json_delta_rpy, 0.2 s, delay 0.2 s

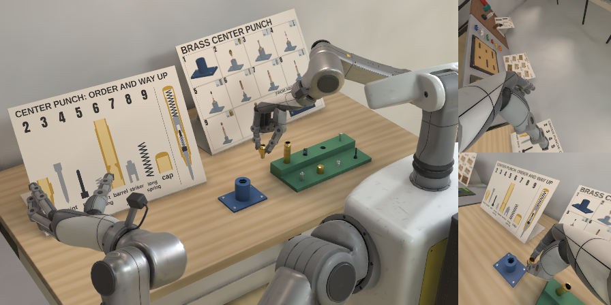R 594 -77 128, -11 35 -93, 96 29 0, 4, tips 16 35 134, 17 63 135, 7 48 68, -11 46 60. L 398 493 362, 91 -40 7, -41 -91 13, 104, tips 9 10 133, 25 -112 135, 6 -113 135, -11 -113 131. Base. Camera -581 886 1072, 68 -50 -54, -60 -80 -1

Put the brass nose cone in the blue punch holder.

{"right": {"position": {"x": -1.2, "y": 14.2, "z": -10.7}, "rotation": {"roll": 0.1, "pitch": 0.1, "yaw": 2.6}, "grip": 0.00, "thumb": {"thumb_x": 0.0, "thumb_y": 0.0, "thumb_z": -0.9}}}
